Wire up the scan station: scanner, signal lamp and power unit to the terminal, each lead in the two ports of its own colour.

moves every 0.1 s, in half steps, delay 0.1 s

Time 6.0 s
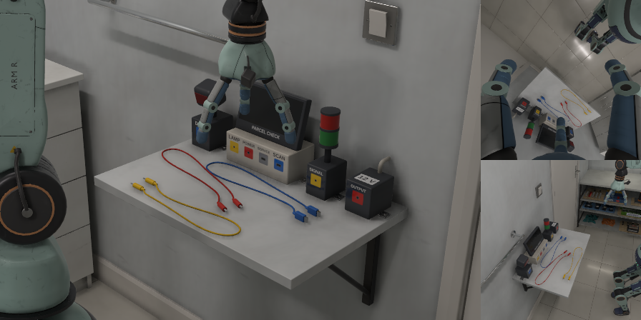C525 R501623558501600500412500547142t500418647i571541647m429541647e420544530

hold
B505500500
B518500500
B534500499
B546501499
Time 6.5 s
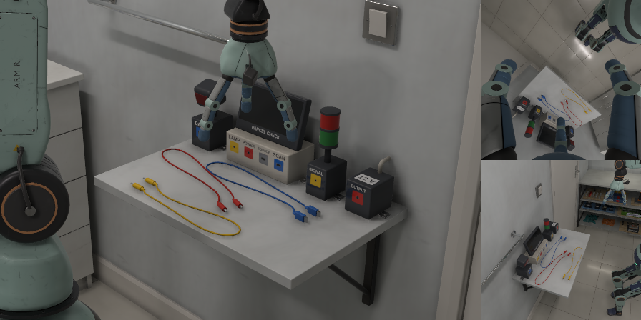C525 R504623563501600501412500547142t500418647i571541647m429541647e423544536

B550501499
B544500499
B533500499
B516500499
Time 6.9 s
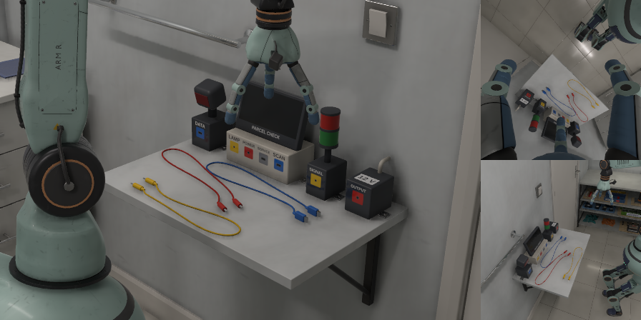C525 R514623581500600500412500548142t500418647i571541647m429541647e432544553

hold
hold
hold
hold
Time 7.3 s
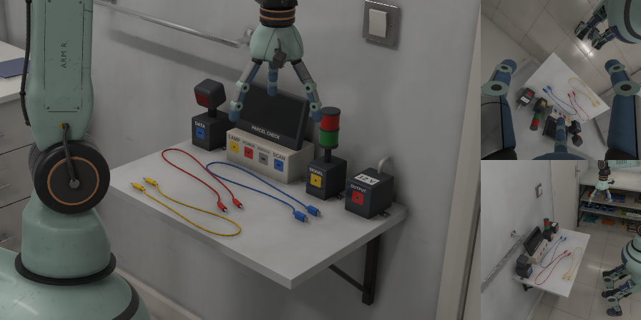C525 R513623580501600501412500548142t500418647i571541647m429541647e432544553

hold
hold
hold
R501506504500508500500t500509500i492495500m508495500
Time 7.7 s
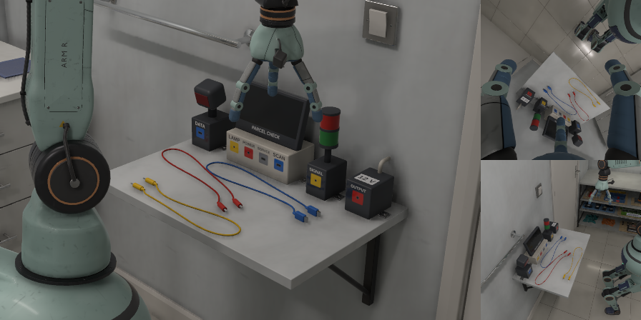C525 R513623581501600500412500548142t500418647i571541647m429541647e432544553

R503512510500516500500t500512500i490494500m510494500
R504516513500520500500t500511500i490495500m510495500
R502518514500524500500t500508499i491495499m509495499
R504518513500526500500t500506500i491495500m509495500
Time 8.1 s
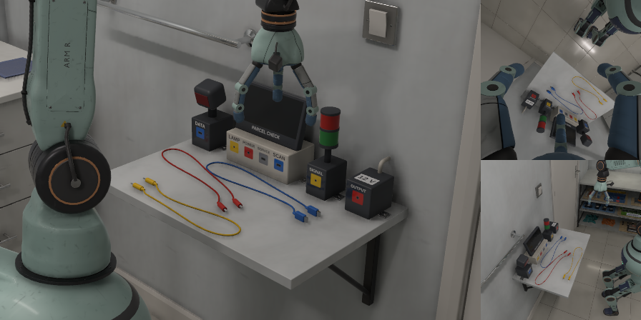C525 R514626583501600500420500560120t500431647i559534647m441534647e434544554

R505520515500526500500t500505500i491494500m509494500
R503522516500526500500t500506500i490494500m510494500
R503520516500528500500t500507500i490494500m510494500
R505520515500528500500t500508500i490495500m510495500
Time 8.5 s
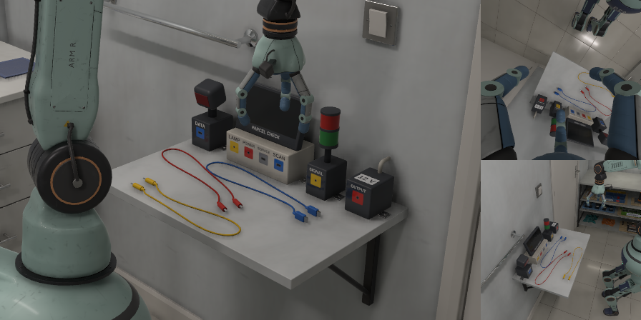C525 R515631587500600500434500575097t500439647i547527647m453527647e437544555

R505520515500526500500t500508500i490494500m510494500
R505520515500526500500t500508500i490494500m510494500
R505520515500526500500t500508500i490494500m510494500
R503520516500526500500t500508500i489494500m511494500
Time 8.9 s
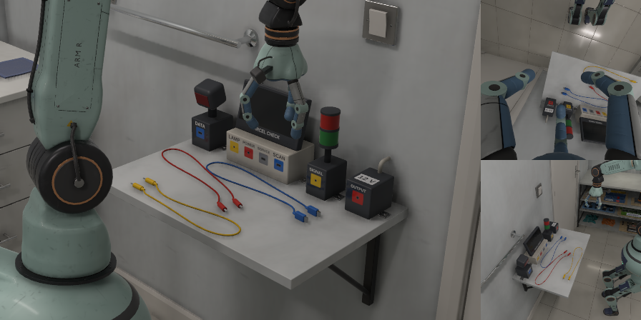C525 R516635590500600500450500587073t500449647i536520647m464520647e441545557

R503520516500528500500t500511500i489494500m511494500
R505520515500528500500t500512500i489494500m511494500
R505520515502526499500t500512500i489494500m511494500
R505520515502526499500t500512500i489494500m511494500
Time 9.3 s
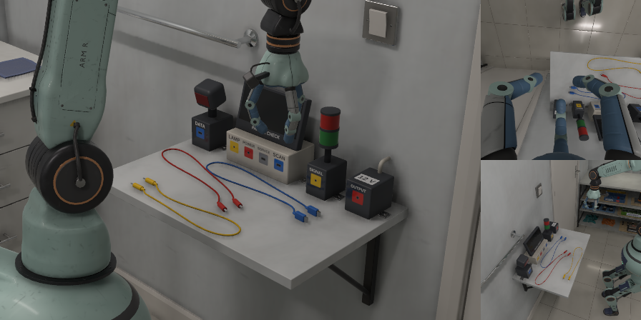C525 R517640593500600500469500595045t500463647i523513647m477513647e444546559

R503520516500526500500t500513500i495497500m505497500
R505520515499526498500t500513500i495497500m505497500
R505520515499528498500t500512500
R505520515500528500500t500507497i488493495m512493495
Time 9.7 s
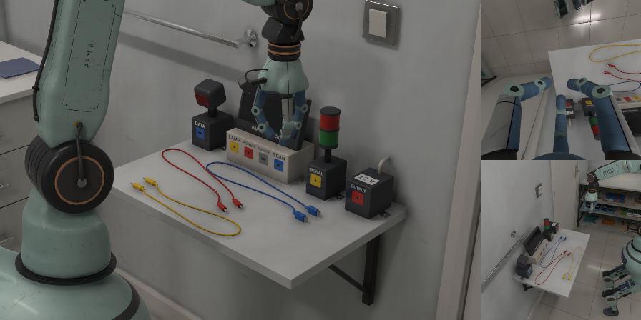C525 R518644597501600500489500599024t500478647i516510647m484509647e447547560

R505520517500526500500t500504499i499499499m501499499
R505520515500526500500t500502500
R503520516500528500500
R503520516500528500500
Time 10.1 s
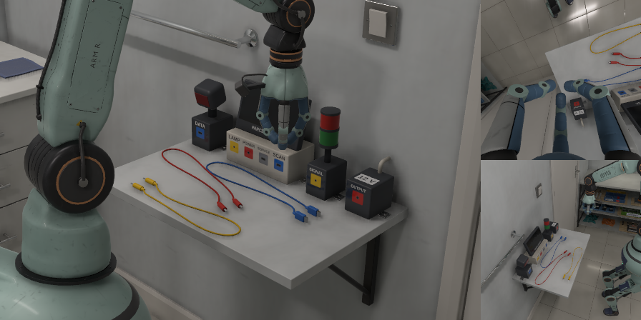C525 R519648600500600499510501600017t500482646i514508646m486508646e450548563

R505520515500526500500
R505520515502526499500
R505520515502526499500
R505522515500526500500
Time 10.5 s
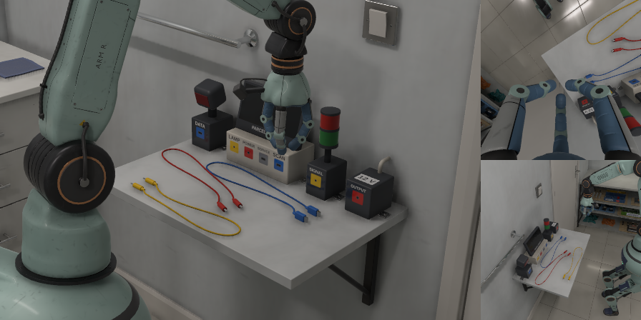C525 R520653604500600500530500596018t500483646i515508646m485508646e453549565

R505520515500526500500
R503520516500528500500
R503520516500528500500
R505520515500526500500
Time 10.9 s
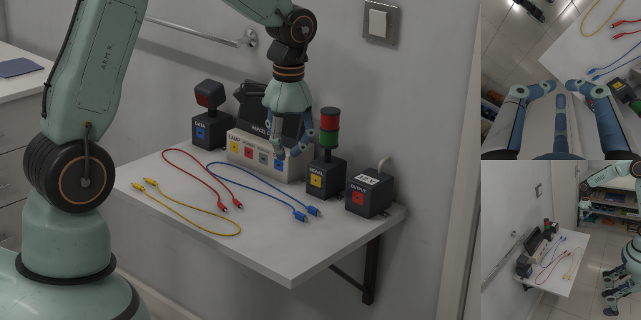C525 R520657607500600500549500587018t500483646i515508646m485508646e457551568

R505520515500526500500
R505520515500526500500
R505520515500526500500
R505520515502526499500
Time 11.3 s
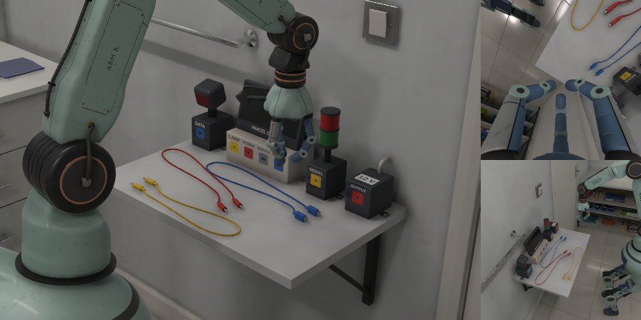C525 R521662611499600499565501576018t500483646i515508646m485508646e460553571

R505520515501526497500
R503520516500528500500
R503520516500528500500
R505520515500526500500
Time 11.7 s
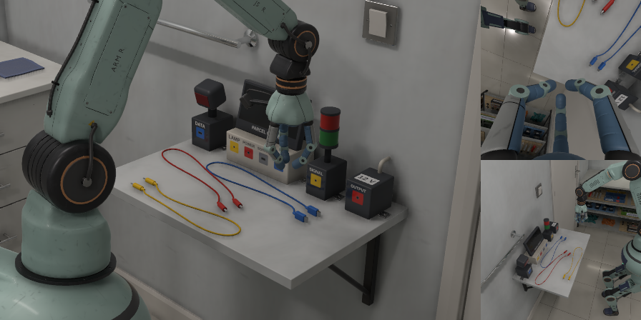C525 R522666614500600500579500561018t500483646i515508646m485508646e463555574

R505520515500526500500
R505520515500528500500
R505520515500528500500
R505520515500526500500
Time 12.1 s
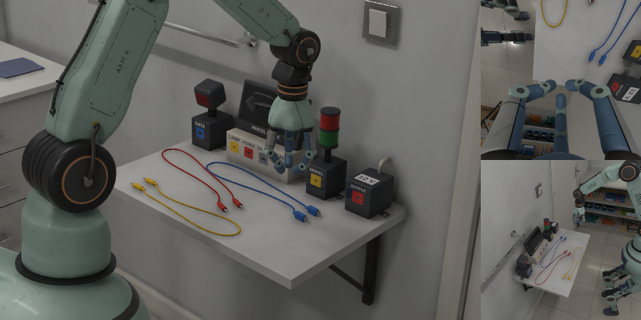C525 R523671617499600500590501544018t500483646i515508646m485508646e466558577

R505520515501526497500
R503522516499526498500
R503520516500528500500
R505520515500528500500
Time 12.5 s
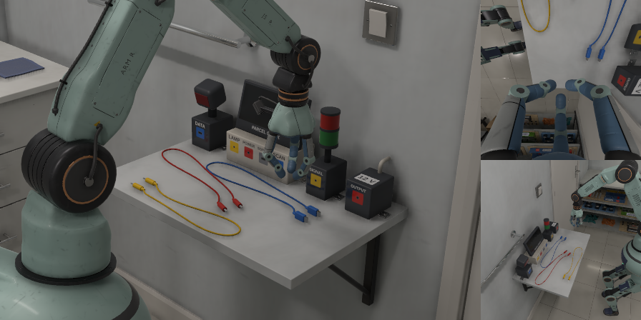C525 R524675621500600500597500525018t500483646i515508646m485508646e468560580

R505520515500526500500
R505520515502526499500
R505520515502528499500
R505520515500526500500
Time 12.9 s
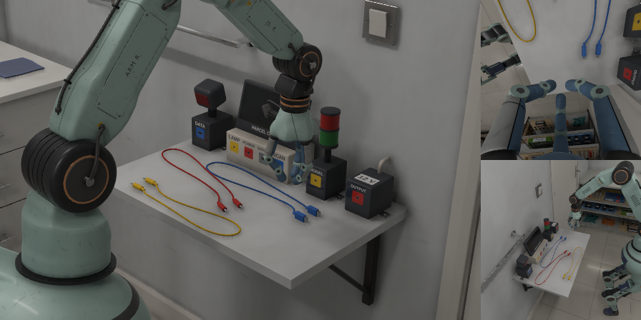C525 R525679624500600500600500504018t500483646i515508646m485508646e471563582

R503520516500526500500
R503520516500526500500
R505520515500528500500
R505522515499528498500
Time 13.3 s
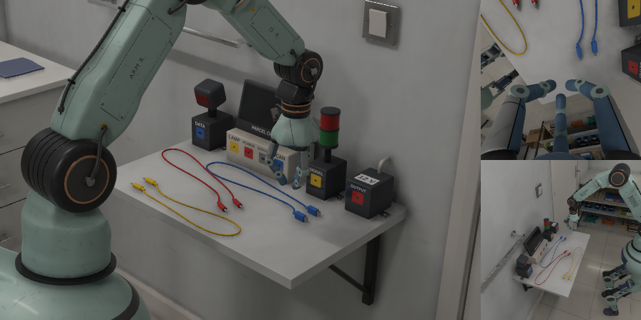C525 R526684628499600500599501484018t500483646i515508646m485508646e474567585

R505520515499528498500
R503520516500526500500
R505520515502526499500
R505520515502526499500
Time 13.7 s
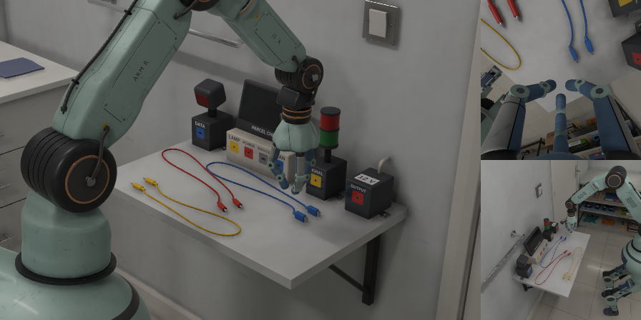C525 R527688631500600500593500464018t500483646i515508646m485508646e476570588

R505520515500526500500
R505522517500526500500
R506522519500528500500
R503522518500528500500
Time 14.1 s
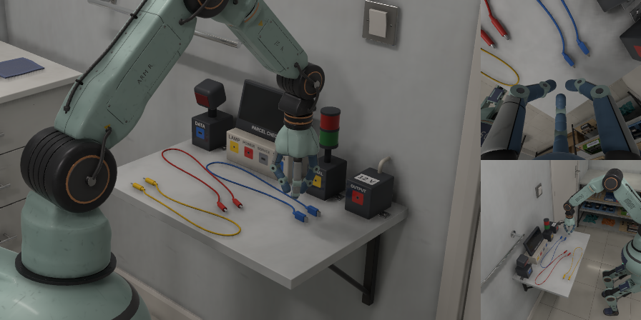C525 R528693635500600500584500446018t500483646i515508646m485508646e478574592

R503522518500526500500
R505518515499522498500
R504516513499518498500
R503512510502514499500
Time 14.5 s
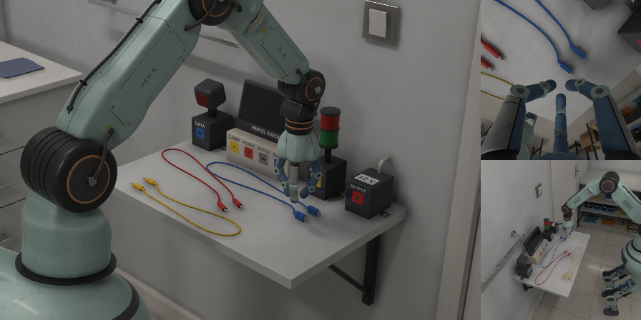C525 R529697638500600500574500433018t500483646i515508646m485508646e480578594

R502508508502510499500
R502506506500508500500
R499506504500506500500
R501504502500504500500
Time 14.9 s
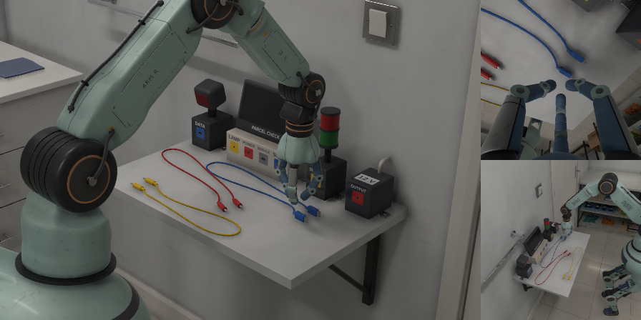C525 R529699640500600500569500428018t500483646i515508646m485508646e480579595

hold
hold
hold
R501502504500502500500
R501504504500504500500
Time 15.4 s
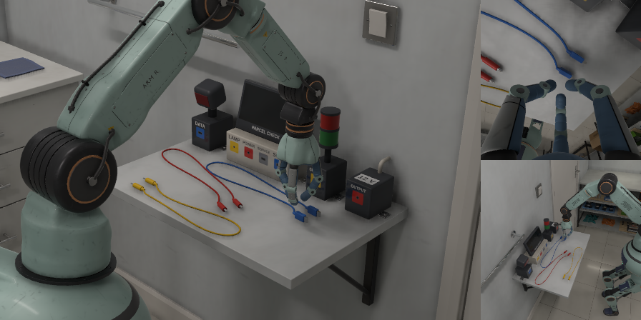C525 R529699640500600500568500427018t500483646i515508646m485508646e481580596

R501504502500504500500
hold
hold
R498516513
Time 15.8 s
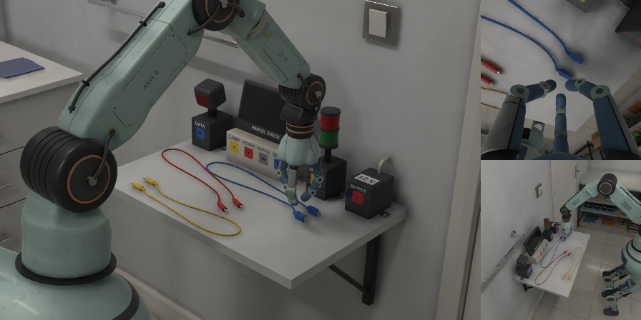C525 R530700640500600500567500426018t500483646i515508646m485508646e481580596

R497532524
R496536522
R498530515
R500528508
